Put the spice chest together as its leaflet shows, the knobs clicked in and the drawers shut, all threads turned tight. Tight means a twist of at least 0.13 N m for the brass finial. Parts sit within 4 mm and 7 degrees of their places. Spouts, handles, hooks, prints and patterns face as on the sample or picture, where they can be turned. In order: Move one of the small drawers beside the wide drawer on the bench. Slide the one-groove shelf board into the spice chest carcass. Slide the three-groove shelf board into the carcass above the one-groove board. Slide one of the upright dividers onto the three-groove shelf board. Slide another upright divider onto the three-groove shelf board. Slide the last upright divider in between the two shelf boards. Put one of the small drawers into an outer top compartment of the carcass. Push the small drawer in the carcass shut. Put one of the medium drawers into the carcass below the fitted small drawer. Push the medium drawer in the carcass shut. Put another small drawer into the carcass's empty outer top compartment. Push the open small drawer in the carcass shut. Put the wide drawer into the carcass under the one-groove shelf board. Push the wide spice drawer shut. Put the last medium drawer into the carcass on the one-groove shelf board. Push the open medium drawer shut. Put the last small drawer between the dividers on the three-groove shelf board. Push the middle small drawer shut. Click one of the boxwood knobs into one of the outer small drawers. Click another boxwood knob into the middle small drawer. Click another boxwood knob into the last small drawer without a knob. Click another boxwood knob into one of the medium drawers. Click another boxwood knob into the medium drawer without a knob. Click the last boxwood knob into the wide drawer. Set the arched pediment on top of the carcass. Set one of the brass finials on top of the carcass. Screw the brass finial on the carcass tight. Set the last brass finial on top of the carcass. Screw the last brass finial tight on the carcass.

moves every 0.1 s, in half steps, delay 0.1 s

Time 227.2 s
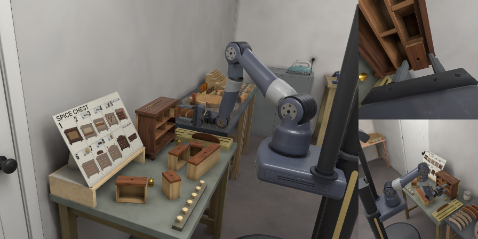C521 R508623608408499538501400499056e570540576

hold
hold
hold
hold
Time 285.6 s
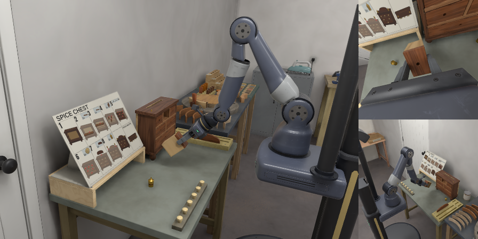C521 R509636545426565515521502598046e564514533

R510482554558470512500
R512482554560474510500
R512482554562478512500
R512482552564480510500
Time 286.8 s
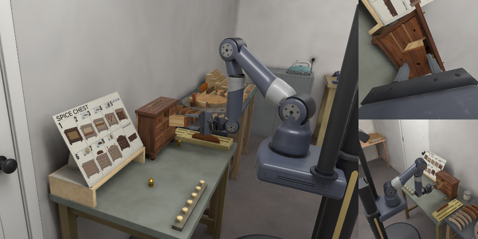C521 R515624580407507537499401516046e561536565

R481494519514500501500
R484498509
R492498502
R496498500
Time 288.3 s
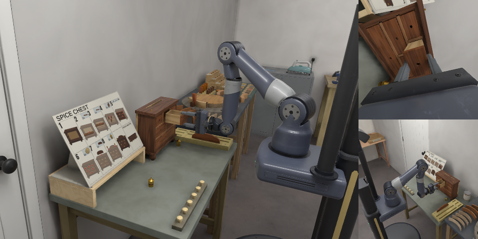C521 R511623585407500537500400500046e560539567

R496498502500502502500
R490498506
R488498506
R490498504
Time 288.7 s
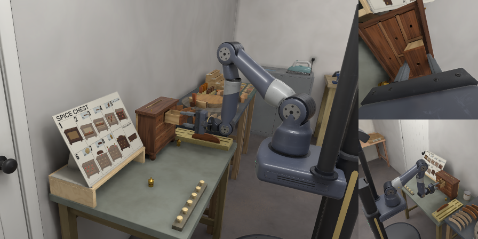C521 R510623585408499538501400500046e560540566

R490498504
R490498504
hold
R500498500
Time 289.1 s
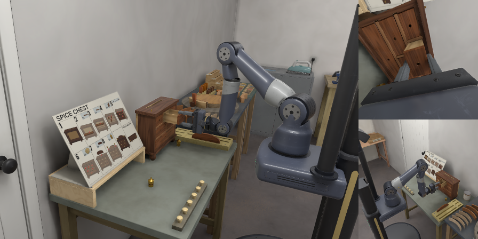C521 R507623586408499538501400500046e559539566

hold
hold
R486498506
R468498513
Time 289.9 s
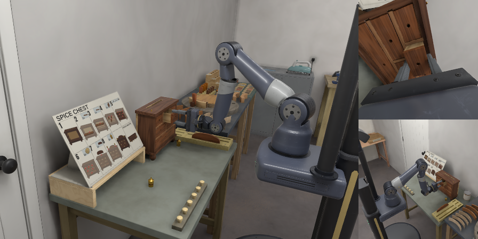C521 R499623590408499538501400500046e557539563

R492498504
hold
R502498500
R504500498
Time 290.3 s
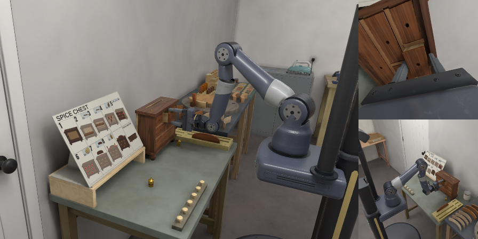C521 R495623591408499538501400500056e557540563

R512498494
R522498491
R528498489
R528498489
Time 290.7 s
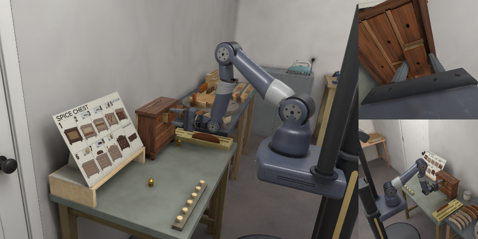C521 R497623590408499538501400500056e557539563

hold
R506500498
hold
R502500500500500500467
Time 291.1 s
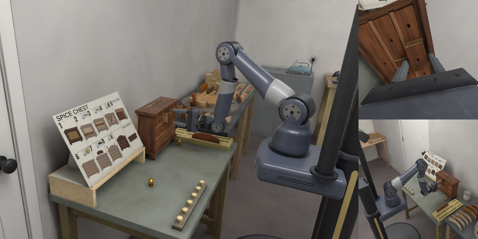C521 R501623589408499538501400500056e558539564

hold
hold
hold
hold
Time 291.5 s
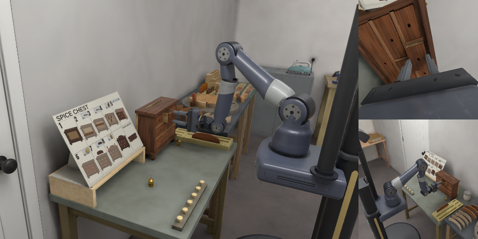C521 R501623589408499538501400500034e558539564

hold
R494498502
R480498509
R470498513
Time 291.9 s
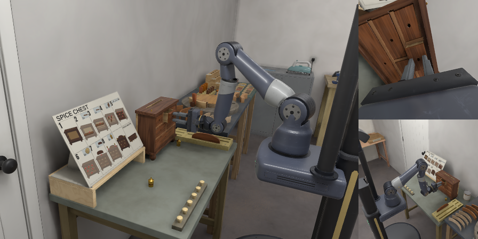C521 R500623589408499538501400500023e558539564

R466498513
R472498511
R484498507
R492498504
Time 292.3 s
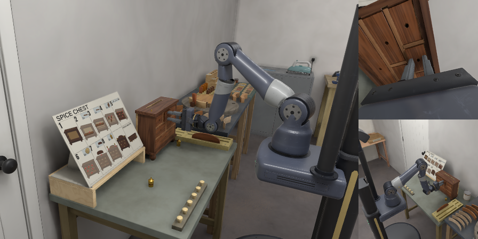C521 R493623592408499538501400500023e556540563

R494498504
R496498502
hold
hold
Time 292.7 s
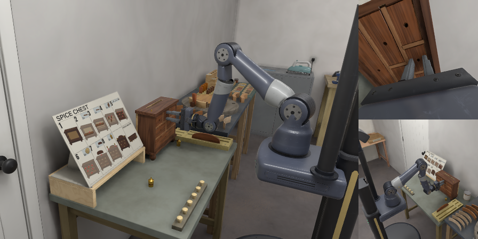C521 R492623593408499538501400500023e556540562

R520500487498500498500
R541504471490500494500
R544516442467500485500
R535526419447502474503
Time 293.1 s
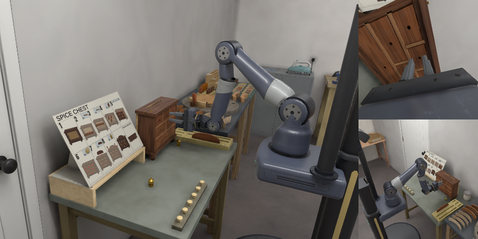C521 R497624588408505538497400507023e557538562

R531530403437506468500
R532534395433508466500
R534536391435512466500
R536534389437516464503
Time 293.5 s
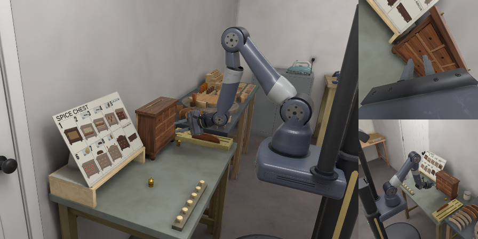C521 R504631567415543530477418552026e560523548

R538534383439520462500
R540534381445522460500
R541536370456512454500
R543534372470498449504
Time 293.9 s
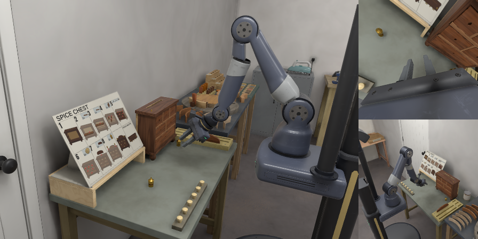C521 R512639541436576515468456584029e564513530

R533524407485490461500
R520514441493488472500
R515510459497488480500
R513510460499488484500
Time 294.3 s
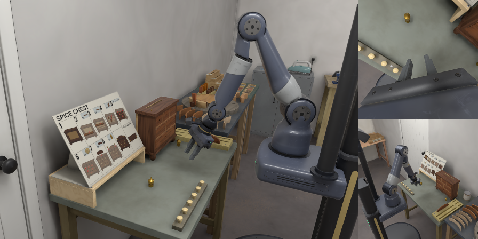C521 R519644523459591504454475585033e566509519

R512510458499488484500
R514508457499488482500
R524514437501484472500
R535520413501482460503
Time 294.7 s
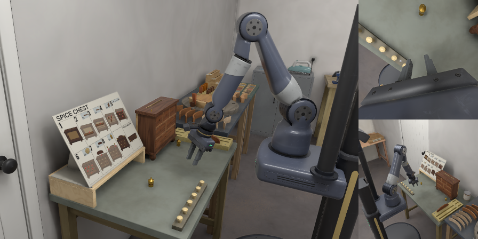C521 R522646513471596500443483581033e566510514

R533528415501492460500
R526534433499506468500
R517532463497508482500
R509526484498504492500
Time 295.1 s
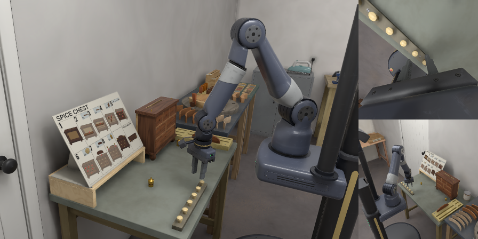C521 R528653497497600500439498579036e561515503

R504518498
R500510502
R500504502
R500502502
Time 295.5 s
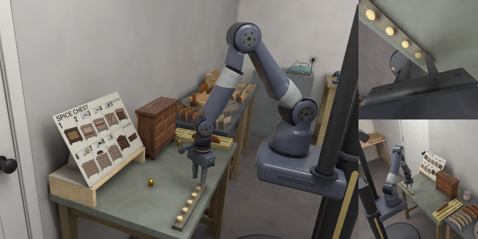C521 R529657496499600500439500579036e557518501

hold
hold
R502498500
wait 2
R498496486
R495492464500498500500
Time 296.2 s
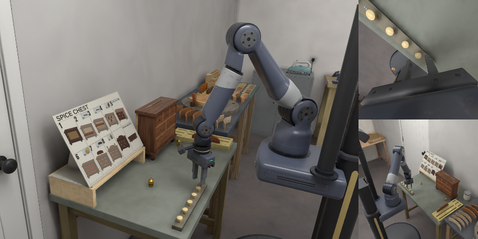C521 R529657496499600500439500579036e557518501

R490486438
R485482420500498498500
R483480405
R482480399
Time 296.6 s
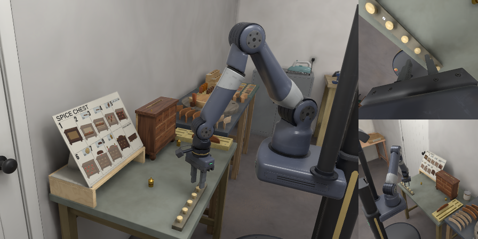C521 R526654483499600500438500579036e559518494

R483480409
R485482424
R490486446500502502500
R495492466
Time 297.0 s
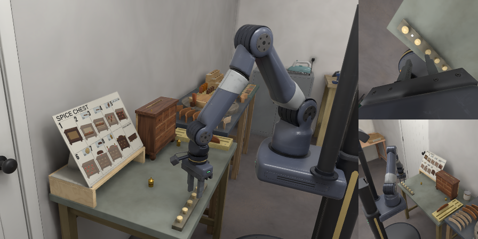C521 R522650463500600500438500578036e562519483

R500496486
R500498498
hold
hold
hold
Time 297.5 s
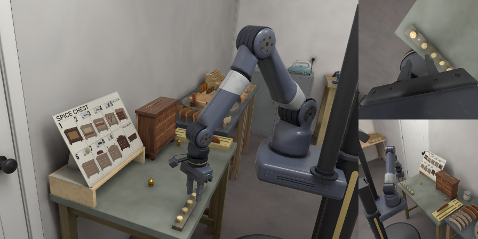C521 R522649458499600500439499579036e563520481

hold
R500500502
R500500504
hold
R502498502
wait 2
B501493500
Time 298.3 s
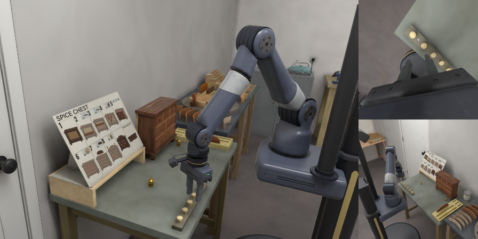C521 R521650459499600500439499579036e563520481

B504481500
B507466500
B509454500
B510447500
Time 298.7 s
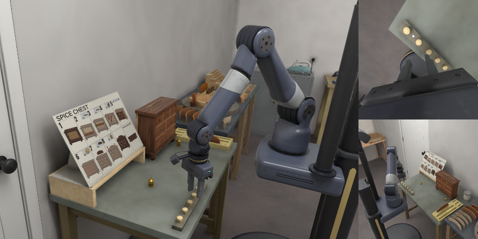C521 R523650466499600500439499579036e564520489

B510447500
B509451500
B507460500
B505473500
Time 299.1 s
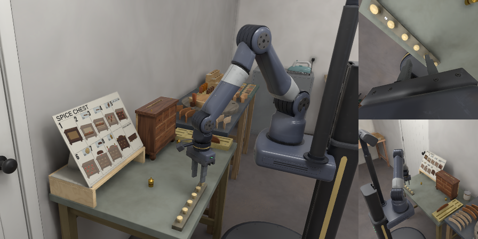C521 R527649489499600500439499579036e569520512

B502489500
hold
hold
hold
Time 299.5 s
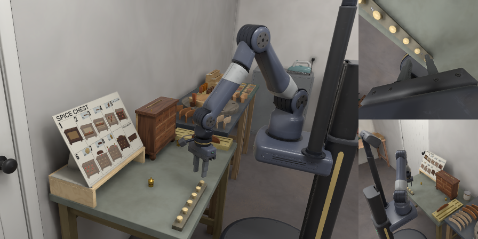C521 R529650497499600500439499579036e570520519

hold
R500514502
R500528500498500500500
R500528500
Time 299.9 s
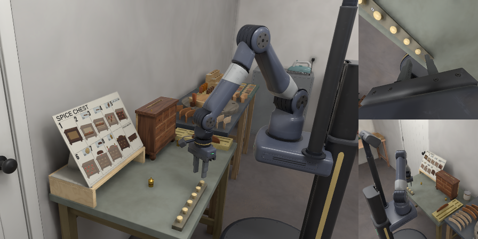C521 R529650496499600500439499579036e569521518

R500520502
R500512502
R500506500
R502504500
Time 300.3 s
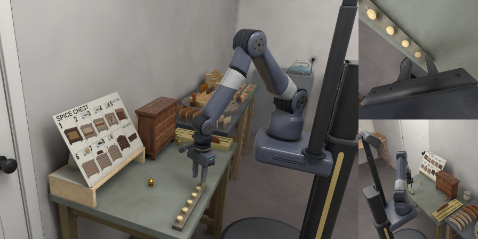C521 R529656496499600500439500579036e567524517

hold
R502500502
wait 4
R500498500
hold
R502498500
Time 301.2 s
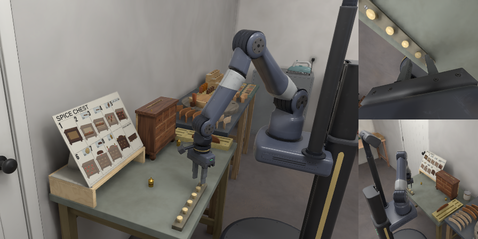C521 R529657496499600500439500579036e566525517

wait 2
R502514500
R502532500500500500497
R502538500
R502536502
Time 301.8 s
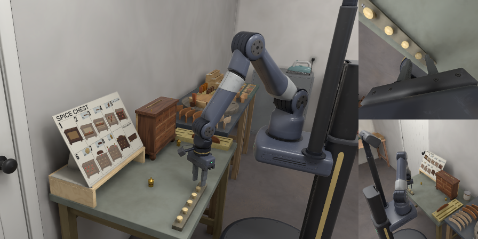C521 R529659496499600500439500579036e565527516

R502528502
R502520502
R502510500
hold
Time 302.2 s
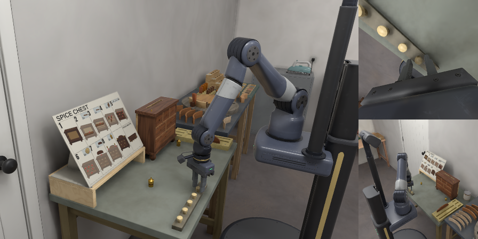C521 R529667496499600500439500579033e562532514

hold
R500498502500500500476
hold
hold
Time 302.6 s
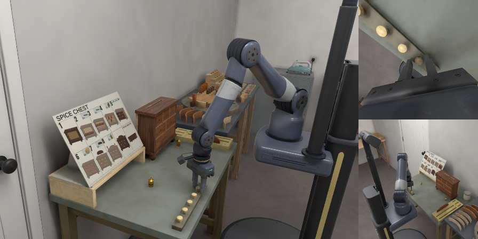C521 R529667496499600500439500579029e562532514

hold
hold
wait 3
R502486502
R500472502498502502500
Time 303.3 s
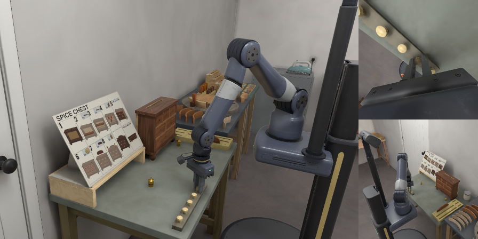C521 R529667496500600500439500579018e562532514

R496460512494508506500
R489454526490516512500
R474452553483528529500
R461458577478536545500
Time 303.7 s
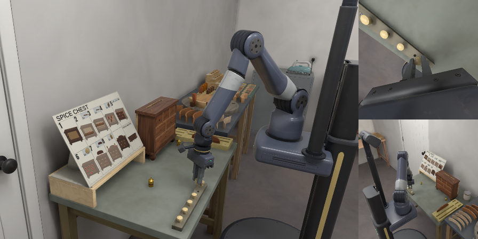C521 R527659498494600496444500583018e565525518

R453458592480534553500
R451454596486528555500
R451452596488530556500
R450452604490534558500
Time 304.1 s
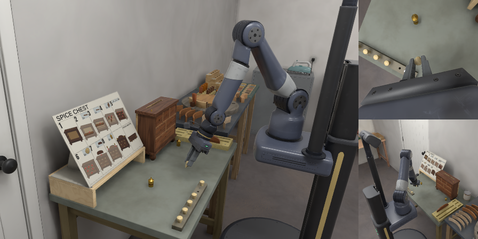C521 R518650516457589487466498594018e568517532

R454452602492538558500
R457454598494542556500
R459454596496542554500
R462452599500540556500
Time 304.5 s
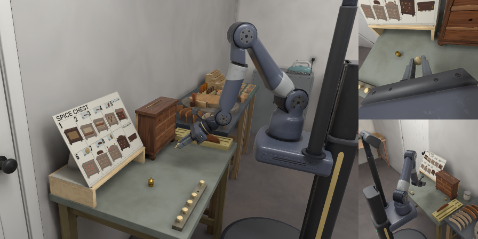C521 R506638540419559501499497600018e564519540

R463450597506538558500
R465450595510538560500
R465456583512532556500
R465464575512526550500
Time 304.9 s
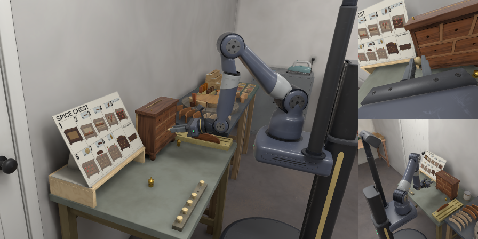C521 R498627561406520527527499596018e554529544

R466478553509518534500
R473490529504508514500
R482496513
R492498506
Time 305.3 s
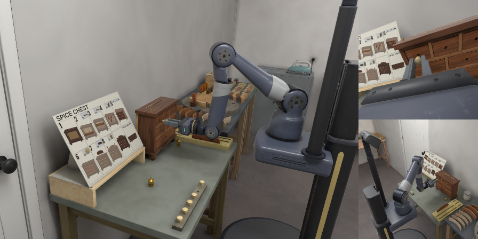C521 R492623570407500538538500593018e548539548

R496498502
hold
R500500500
hold
hold
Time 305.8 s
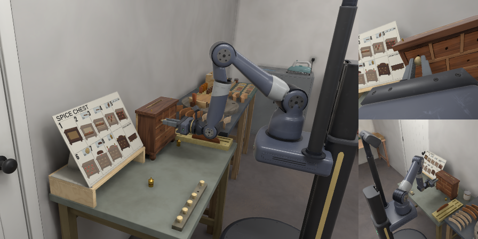C521 R490623571407500537537500593018e548539549

R502498502500500502500
hold
hold
R496498504
R490498506
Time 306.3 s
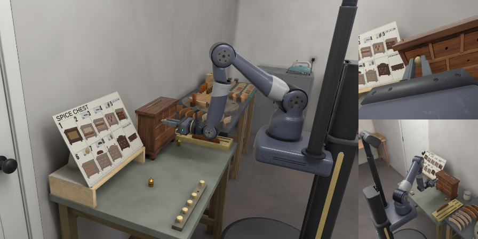C521 R490623571407499537537500593018e548539549

R490500506
R490498506
R492498506
R492498504
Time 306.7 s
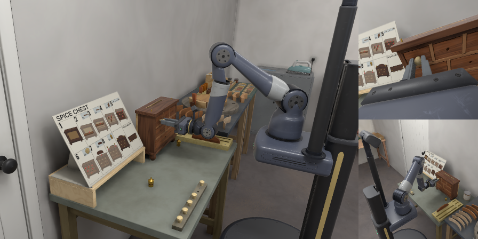C521 R488623572407499538538500593018e548539550

R496498502
R500498502
hold
hold
R492498506
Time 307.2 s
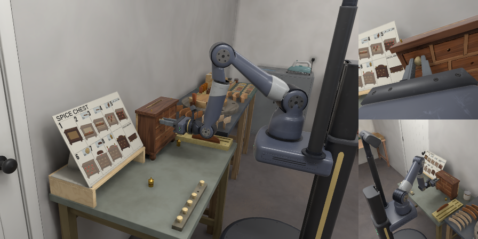C521 R486623573407499537537500593018e548539550

R484498509
R478498511
R472498513
R472498513500500500500
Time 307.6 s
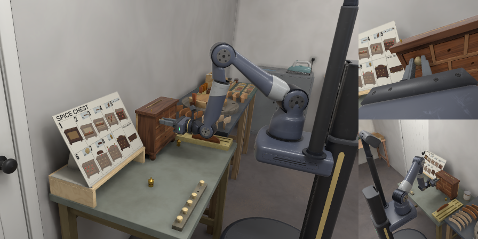C521 R486623573407499538538500593018e548540551

R472498513
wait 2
R482498509
R492498506500500500513
R494498504
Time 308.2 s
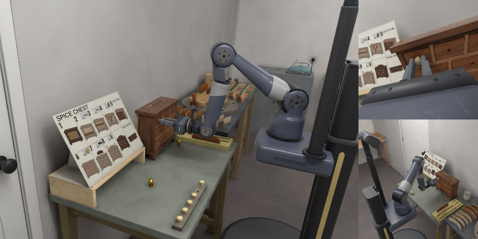C521 R486623573407500538538500593018e548539551

hold
hold
hold
hold
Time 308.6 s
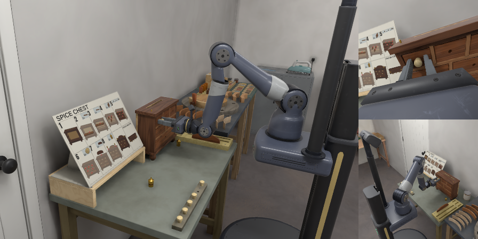C521 R485623573407500538538500593031e548539551

R506498500
R524498493
R541500481498500498500
R544510454493490482500
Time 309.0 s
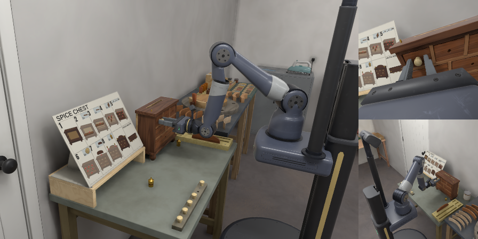C521 R487623573407500538538500593031e548539550

R540520431489480466500
R537528413486472454500
R533532405486468448500
R532534399488466446500
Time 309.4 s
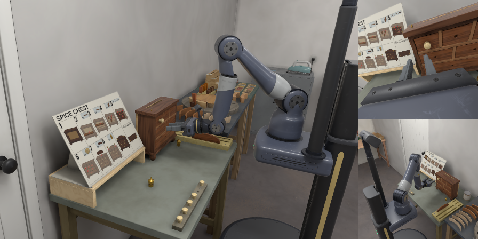C521 R495627559406522525525500597031e554530544

R534534397492464446503
R536532397498462446500
R538530397502460448500
R540532392504462448500
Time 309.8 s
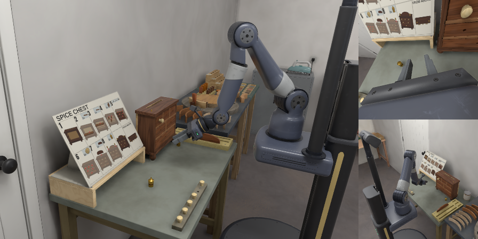C521 R502634539417555502503500600034e566517539

R540532394504464448500
R539528405504470452500
R537524413506476454500
R539524405510474454500
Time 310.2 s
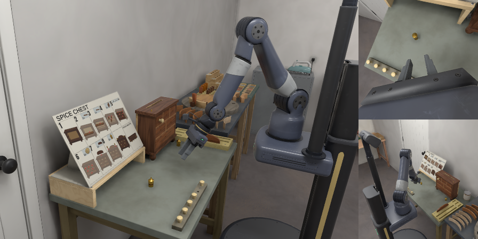C521 R511642514449585485473501596034e571514533

R542526396516466451500
R544528400522462451503
R539532415527460461500
R530534437523466471500
